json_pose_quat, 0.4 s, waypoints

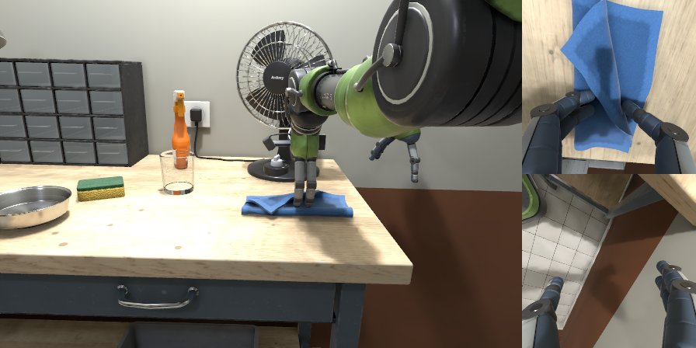R 492 -503 921, 19 -11 -97, 95 -22 21, 126, tips 0 -75 146, 12 74 147, -12 74 147. L 500 -82 929, 0 0 -100, 72 -69 0, 37, tips 0 27 144, 12 -27 146, -12 -28 146. Camera 83 448 1180, 68 -67 -29, -69 -72 2
{"right": {"position": [0.492, -0.503, 0.921], "rotation": [0.104, 0.779, 0.617, 0.040], "gripper": 0.126, "thumb": [0.000, -0.075, 0.146], "index": [0.012, 0.074, 0.147], "middle": [-0.012, 0.074, 0.147]}, "left": {"position": [0.500, -0.082, 0.929], "rotation": [0.001, -0.920, -0.391, 0.001], "gripper": 0.037, "thumb": [0.000, 0.027, 0.144], "index": [0.012, -0.027, 0.146], "middle": [-0.012, -0.028, 0.146]}}

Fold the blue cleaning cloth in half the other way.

{"right": {"position": [0.491, -0.503, 0.921]}, "left": {"position": [0.513, -0.127, 0.930], "rotation": [-0.019, -0.920, -0.391, 0.028], "gripper": 0.042, "thumb": [0.000, 0.033, 0.145], "index": [0.012, -0.032, 0.147], "middle": [-0.012, -0.032, 0.147]}}
